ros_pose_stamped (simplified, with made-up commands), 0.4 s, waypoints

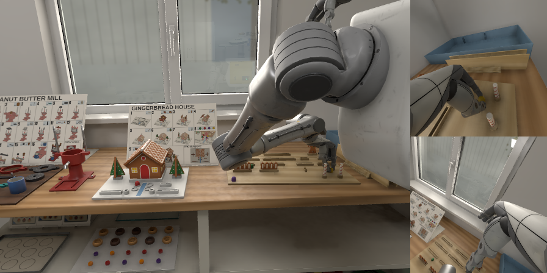R 539 -56 1395, 17 28 -94, 98 4 19, 104, tips 9 -10 133, 25 112 135, 7 113 135, -11 113 131. L 496 -156 883, -30 -16 -94, -42 91 -2, 4, tips 16 -34 134, 18 -62 135, 7 -47 75, -11 -43 66. Base. Camera -309 477 1281, 95 -15 -27, -16 -99 -2
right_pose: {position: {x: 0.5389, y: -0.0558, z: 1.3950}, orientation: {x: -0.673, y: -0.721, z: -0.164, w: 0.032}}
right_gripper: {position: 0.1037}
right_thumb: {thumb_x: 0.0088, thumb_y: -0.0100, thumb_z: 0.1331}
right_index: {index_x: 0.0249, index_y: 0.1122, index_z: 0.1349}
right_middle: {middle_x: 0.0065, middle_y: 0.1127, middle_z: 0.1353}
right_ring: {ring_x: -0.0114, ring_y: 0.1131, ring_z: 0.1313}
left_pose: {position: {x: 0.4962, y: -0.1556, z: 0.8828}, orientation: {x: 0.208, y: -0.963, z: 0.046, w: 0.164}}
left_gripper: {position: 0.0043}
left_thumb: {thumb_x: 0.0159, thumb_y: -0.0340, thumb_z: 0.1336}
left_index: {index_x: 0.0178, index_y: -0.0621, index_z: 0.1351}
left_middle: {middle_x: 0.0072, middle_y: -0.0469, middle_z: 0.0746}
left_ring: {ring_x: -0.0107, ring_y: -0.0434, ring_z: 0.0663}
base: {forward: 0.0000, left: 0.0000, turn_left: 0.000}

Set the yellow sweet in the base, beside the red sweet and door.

right_pose: {position: {x: 0.5390, y: -0.0562, z: 1.3950}, orientation: {x: -0.673, y: -0.721, z: -0.164, w: 0.032}}
left_pose: {position: {x: 0.4969, y: -0.1381, z: 0.9412}, orientation: {x: 0.209, y: -0.963, z: 0.047, w: 0.164}}
left_gripper: {position: 0.0000}
left_thumb: {thumb_x: 0.0166, thumb_y: -0.0432, thumb_z: 0.1312}
left_index: {index_x: 0.0192, index_y: -0.0533, index_z: 0.1320}
left_middle: {middle_x: 0.0072, middle_y: -0.0469, middle_z: 0.0707}
left_ring: {ring_x: -0.0107, ring_y: -0.0444, ring_z: 0.0624}
base: {forward: 0.0001, left: 0.0002, turn_left: 0.000}
